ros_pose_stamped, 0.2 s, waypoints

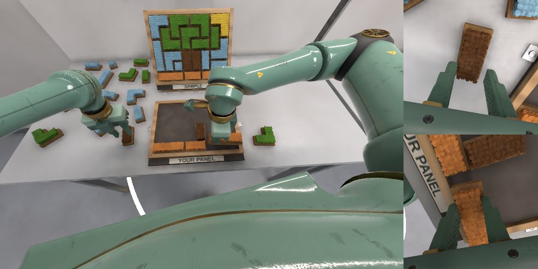R 350 -116 71, 0 -1 -100, 97 -25 0, 29. L 456 210 45, 0 1 -100, -1 -100 -1, 36. Base. Head -14 61. Camera 150 -15 477, 47 -11 -88, -24 -97 0
right_pose: {position: {x: 0.3500, y: -0.1157, z: 0.0705}, orientation: {x: 0.790, y: 0.613, z: -0.003, w: 0.001}}
right_gripper: {position: 0.0290}
left_pose: {position: {x: 0.4561, y: 0.2102, z: 0.0454}, orientation: {x: -1.000, y: 0.007, z: 0.002, w: 0.003}}
left_gripper: {position: 0.0360}
base: {forward: 0.0000, left: 0.0000, turn_left: 0.000}
head: {pan: -0.239, tilt: 1.067}

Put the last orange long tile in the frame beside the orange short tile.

right_pose: {position: {x: 0.3431, y: -0.1100, z: 0.0685}, orientation: {x: 0.766, y: 0.643, z: -0.004, w: 0.001}}
right_gripper: {position: 0.0000}
left_pose: {position: {x: 0.4566, y: 0.2098, z: 0.0460}, orientation: {x: -1.000, y: 0.007, z: 0.002, w: 0.003}}
base: {forward: 0.0002, left: -0.0003, turn_left: 0.001}
